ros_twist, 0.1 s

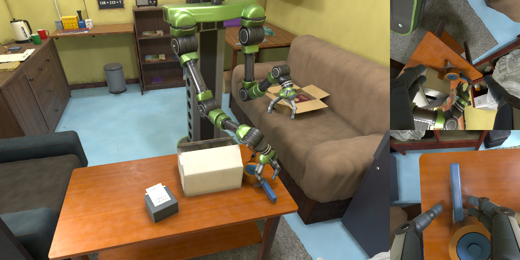R 737 -66 75, 30 -5 -95, -16 -99 0, 47, tips 0 -32 145, 12 32 146, -12 31 147. L 489 182 242, 26 -40 -88, 88 48 4, 109, tips 0 64 146, 12 -63 147, -12 -62 147. Base. Camera 1362 -711 956, -75 32 -58, 40 92 -2

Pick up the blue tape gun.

right_twist: {linear: {x: 0.007, y: 0.002, z: -0.084}, angular: {x: 0.00, y: 0.00, z: 0.00}}
right_gripper: {position: 0.037}
right_thumb: {thumb_x: 0.000, thumb_y: 0.056, thumb_z: -0.012}
right_index: {index_x: 0.000, index_y: -0.033, index_z: -0.010}
right_middle: {middle_x: 0.000, middle_y: -0.043, middle_z: -0.012}
left_twist: {linear: {x: 0.000, y: 0.000, z: 0.000}, angular: {x: 0.00, y: 0.00, z: 0.00}}
left_gripper: {position: 0.109}
left_thumb: {thumb_x: 0.000, thumb_y: 0.000, thumb_z: 0.000}
left_index: {index_x: 0.000, index_y: 0.000, index_z: 0.000}
left_middle: {middle_x: 0.000, middle_y: 0.000, middle_z: 0.000}
cmd_vel: {linear: {x: 0.000, y: 0.000}, angular: {z: 0.00}}
